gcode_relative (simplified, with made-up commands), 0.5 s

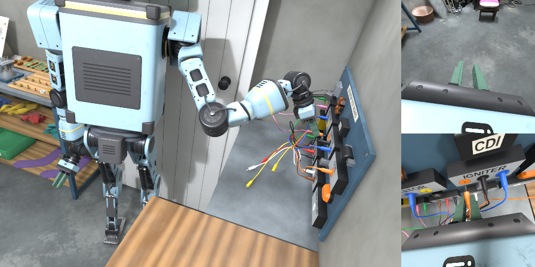R -168 -773 1063, -13 -57 -81, -98 22 0, 10. L -120 326 504, -80 26 -55, 42 89 -20, 22. Base. Camera -1047 -377 1598, 82 2 -58, 10 -99 11

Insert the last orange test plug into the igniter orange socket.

T1 G91 G1 X0.0 Y0.0 Z0.0 A0.0 B0.0 C0.0 S0.1
